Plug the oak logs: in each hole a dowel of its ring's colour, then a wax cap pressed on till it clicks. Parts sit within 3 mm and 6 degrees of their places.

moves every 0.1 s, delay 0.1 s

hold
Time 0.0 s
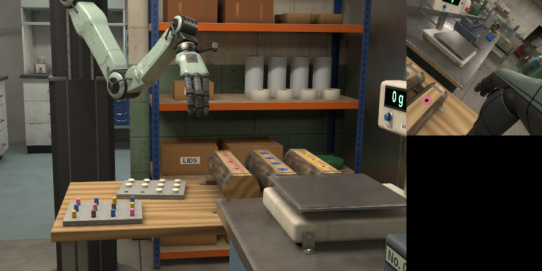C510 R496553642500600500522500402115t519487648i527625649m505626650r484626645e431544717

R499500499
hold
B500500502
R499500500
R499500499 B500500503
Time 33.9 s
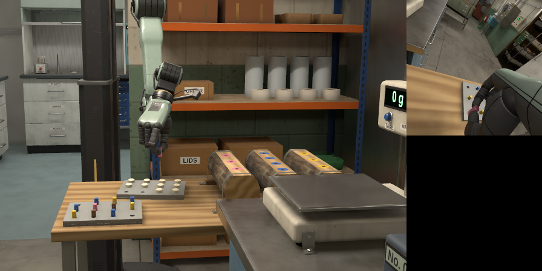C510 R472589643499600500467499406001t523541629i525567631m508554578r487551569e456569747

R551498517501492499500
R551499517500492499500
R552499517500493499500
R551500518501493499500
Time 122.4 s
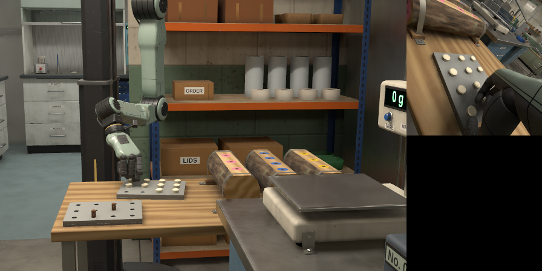C510 R439623683500600500556500417017t522531629i523581630m508552589r487548579e449574784

R500505500
R500506500
R500505500
R500500500
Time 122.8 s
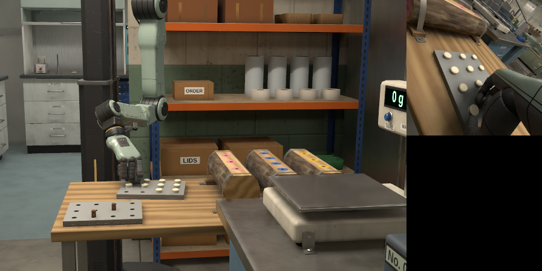C510 R439624683500600499557499418016t522532628i523581629m508552589r487548579e449574785

Rt500499501
Ri499500502
hold
hold
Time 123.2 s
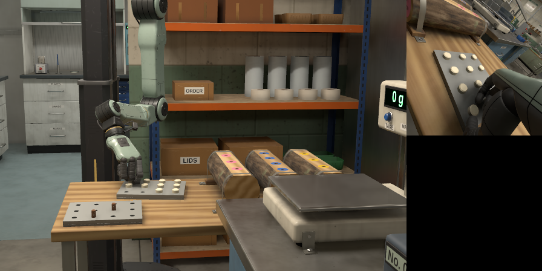C510 R439624682500600500557500417017t522531629i523581630m508552589r487548579e449574784

Ri499501501
Rt500501500i500499501
R500502501t500505499i500496500
Rt500505500i500495500
Rt500504500i500495500
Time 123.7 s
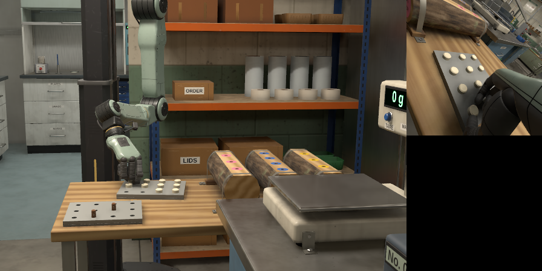C510 R439624683500600500557499417011t522534629i523578630m508552589r487548579e449574785

Rt500502500i500495500
Rt500498500i500496501
Rt500497500i500499501
Rt500501499i500499500m500500499
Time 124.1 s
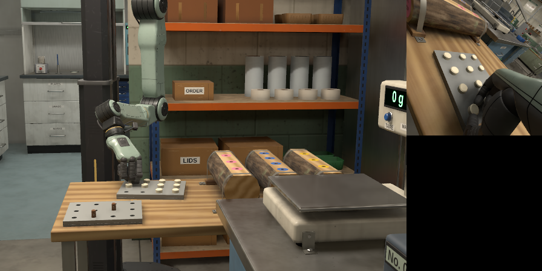C510 R439624683500600500556500417010t522533629i524573630m508552589r487548579e449574785

Rt501505499i501497499m500500496r500500497
Rr500500496
Rm500500496
Rt500503499i500497499m500500496r500500497
Rm500500496r500500497
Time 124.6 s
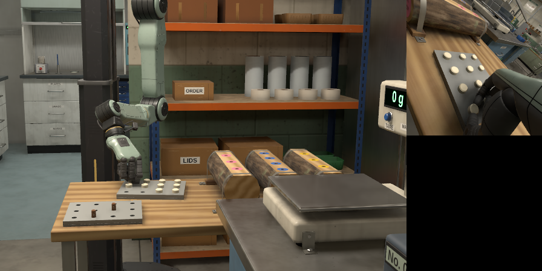C510 R439624683500600500556500417007t522536629i524573630m508552584r487548576e449574785

Rm500500496r500500497
R500495500m500500496r500501497
R500487500
R503474500
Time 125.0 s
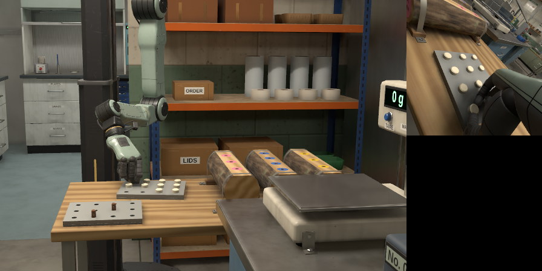C510 R439622683500600500556500417007t522536629i524573630m508553579r487549572e449574784

R507463500m500501499r500501498
R515457500
R525456499
R536462499
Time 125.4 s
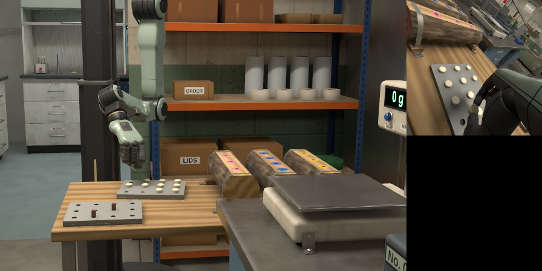C510 R444606683500600499556500417008t522536629i524573630m508553578r487550569e448574783

R543469499
R547476500
R550481499
R552486499500501499500
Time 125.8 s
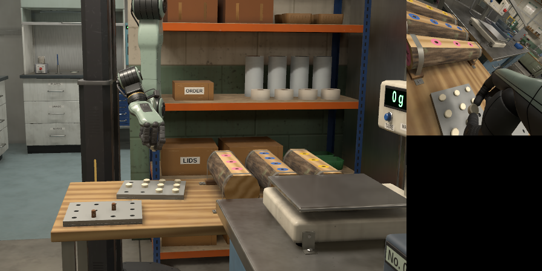C510 R463593682499600500556500417008t522536629i524573630m508553578r487550569e447574781

R553490499
R553493499
R554495499
R554497500
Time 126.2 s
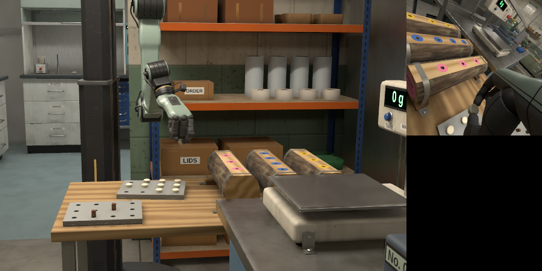C510 R487589682499600500555501417008t522536629i524573630m508553578r487550569e447574775

R554499499
R552504499
R550510500
R536515500
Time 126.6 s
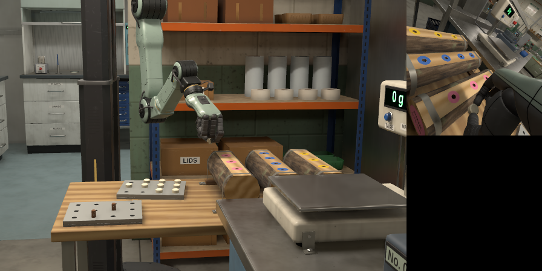C510 R510589682499600500555500417008t522536629i524573630m508553578r487550569e453574768

R519519499
R507514499
R501506500
hold
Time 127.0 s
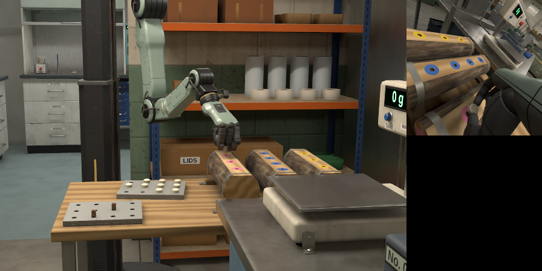C510 R519595682500600500556500417008t522536629i524573630m508553578r487550569e453574768

hold
R499503500
R498506500
R498506500
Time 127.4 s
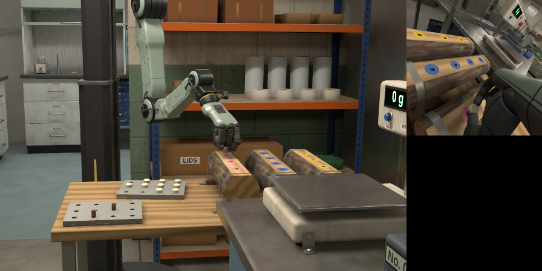C510 R518596682500600500556500417008t522536629i524573630m508553578r487550569e453574769

R499504500
R500504500
R500505500
R500504500
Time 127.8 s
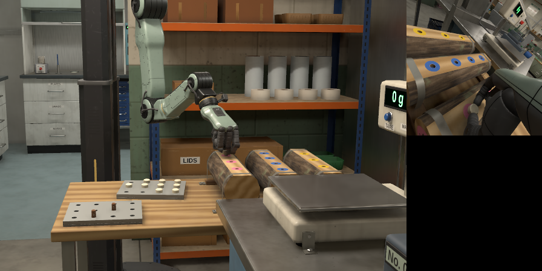C510 R518598681500600500556500417008t522536629i524573630m508553578r487550569e452574770

R500504500
hold
hold
hold
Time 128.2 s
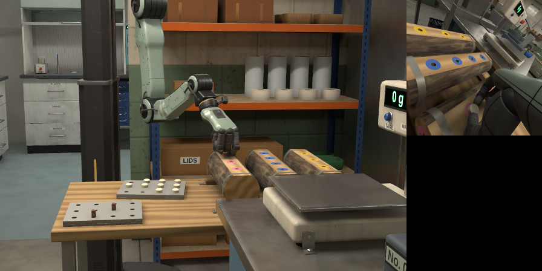C510 R518600681500600500556500417007t522537628i524573630m508553578r487550569e452574770

R500500500t500501500i500499500
R500498500t500499500i500501500
R500497500
R500493500t500499500i500501500
R500490500t500499500i500501500
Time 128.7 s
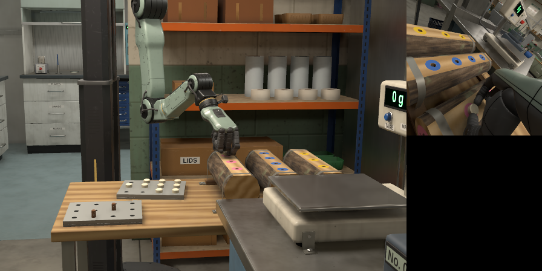C510 R518598681500600500556500417009t522535629i524574630m508553578r487550569e452574770

R500492500t500497500i500502500
R501495499
Rt500499500i499503500m500499503r500499503
Rt500501500m500499507r500499506
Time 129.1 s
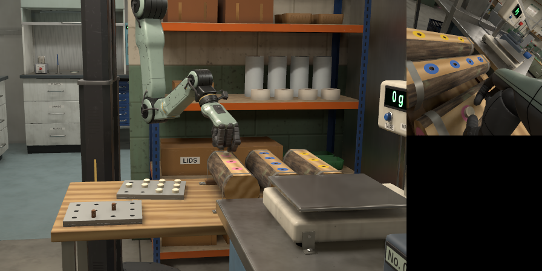C510 R518595681500600500556500417013t522533629i524577630m508553578r487550570e453574768

Rm500500507r500499507
Ri500501500m500500507r500499506
Rt500502500i500498500m500500506r500499505
Rt500505500i500495500
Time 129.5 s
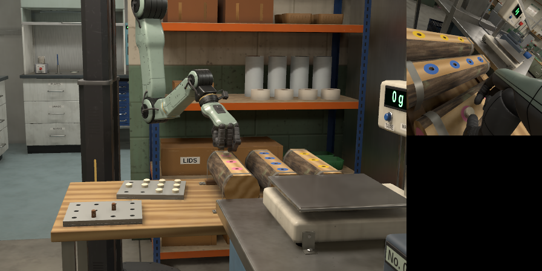C510 R518595681500600500556500417012t522534629i523578630m508552588r487548578e453574768

hold
Ri501495500
Ri501495500
Rt500501500i501495500
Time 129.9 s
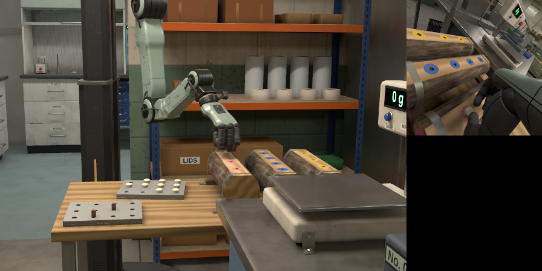C510 R518596681500600500556500417004t522539629i524572631m508552590r487548580e453574768

Rt500502500i500496500
Rt500503500
Rt500504500
Rt500504500
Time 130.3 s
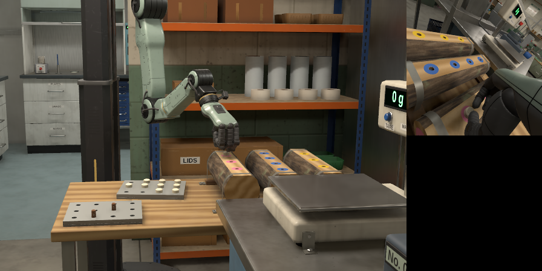C510 R518596681500600500556500417000t522542629i524568631m508552590r487548580e453574768

Rt500500499i500498499
Rt501502498i501496498m500500497r500501497
Rt500502500i500500501m499500500r500501500
R500501500t500502500i500499500m499500500r500500499
Rt500503499i500498499m500500497r500500497
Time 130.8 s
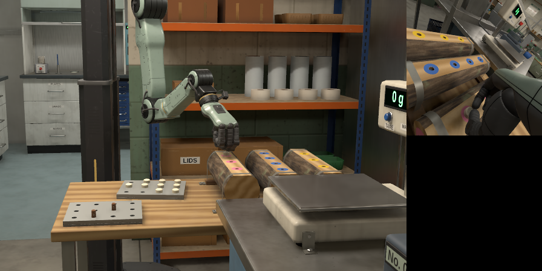C510 R518596681500600500556500417000t523545628i525566630m508552589r487549579e453574768

R500501500t500500501i500501500m501500501r500500501
R500503500t500500501
R500508500
R500511500
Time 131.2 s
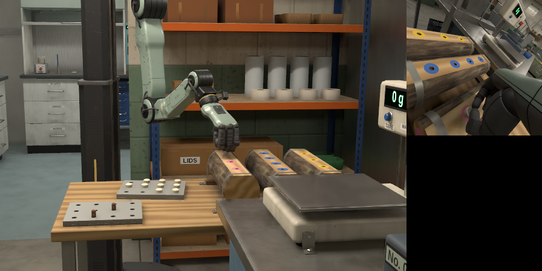C510 R518597681500600500556500417000t523545628i525567630m508552589r487549579e453574769

R500514501
R499518501i499502502
R500517501t500499501i499501502m500500499
Rt501502501i500499501m500500497r500500497
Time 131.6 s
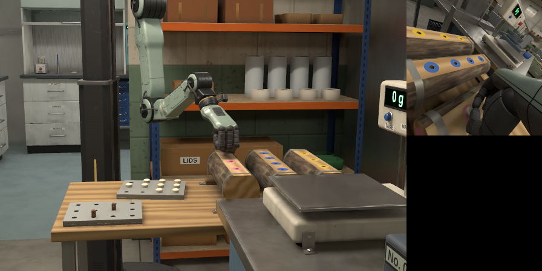C510 R518598681502600499556498417000t522546626i525566628m508552590r487549580e452574769

Rm500499496r500500496
Rm500500496
R499513502501500502500m500500497r500500497
R499504502t500496503i499505503m500500499r500500499
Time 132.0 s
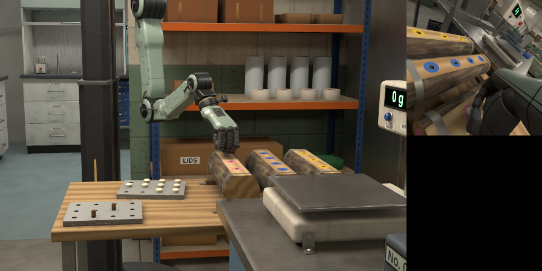C510 R518598681501600499556499417000t522548625i526565627m508552585r487549576e452574769

R499492502t500487504i498513503m499500503r500500503
R499483501t500483503i497518503r500500505
R496478500t500484503i498514501m500500503
R480480500500499500500t500491501m500500503
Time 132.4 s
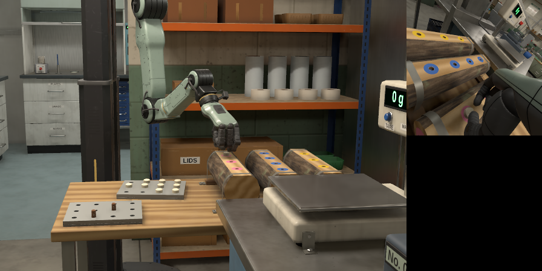C510 R518593681500600500556500417013t522534629i523580630m508552587r487549579e454574767

R463484500500498500500t500496499
R453492500500497500500t500499499
R450498500500497500500
R449502501501497501500
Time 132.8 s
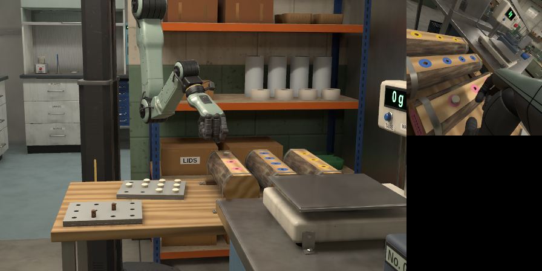C510 R501588681501600500558499419021t522528629i523584630m508552590r487549580e449574772

R450505501501496501500
R450507500500496501500
R450510500500497501500
R452514500500497501500
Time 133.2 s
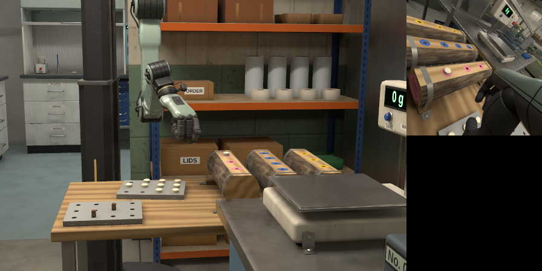C510 R479590682500600500563499422021t522528629i523584630m508552590r487549580e447574778

R453519500500496501500
R457525500501496501500
R462532500501497501500
R470538500500497501500
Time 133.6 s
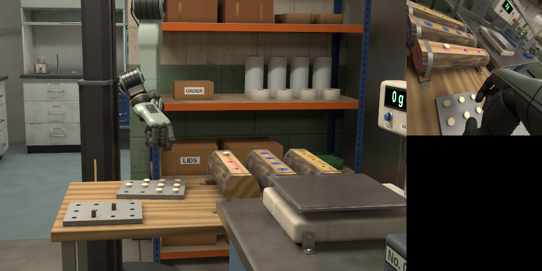C510 R459599682501600500567500426021t522528629i523584630m508552590r487549580e447574780

R479540500500497501500
R489534500
R496524500
R500512501
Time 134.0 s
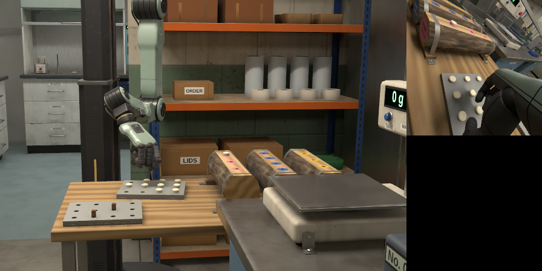C510 R451615682500600500570500428021t522528629i523584630m508552590r487549580e448574782

R500503501
R500500500
hold
R501501500t500502500i500499500
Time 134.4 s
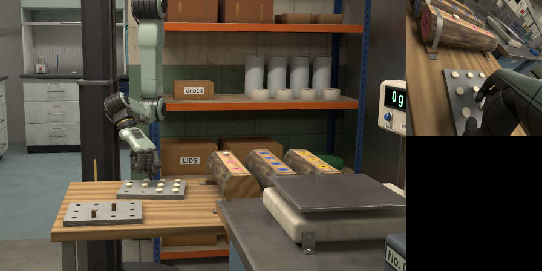C510 R451617682500600500570500428021t522528629i523584630m508552590r487549580e448574782

R502509501t500505500i501495500
R504517502
R503517502i501495500
R501513501t500502500i500495500
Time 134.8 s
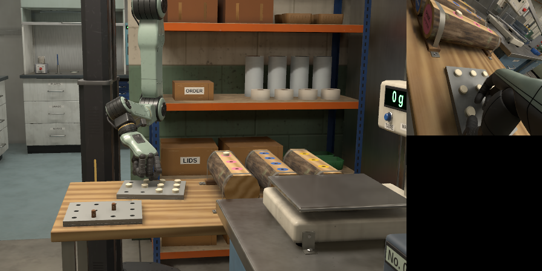C510 R452623683500600500570501428014t523533629i524579630m508552590r487549580e448574784

hold
Rt500502500i500495500
Rt500503500
Rt500503500i501496501
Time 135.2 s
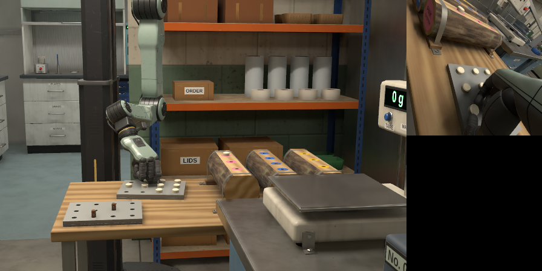C510 R452624683500600500570500428009t523535629i524574630m508552590r487549580e448574784

R500501501t500499499i500499500
Rt500501499i500498499m500500498r500500498
Rt500503498i500498498m500499496r500500496
Rt500504499i500497499
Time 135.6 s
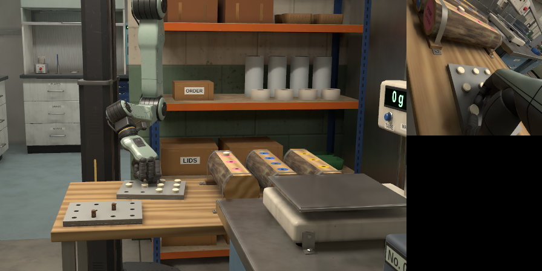C510 R452624683500600500570500428008t523536628i524573630m508552588r487549578e448574784

R500499500m500500496r500500497
R500494500t500501500i500498500m500500496r500500497
R500486499r500501497
R502473499m500501498
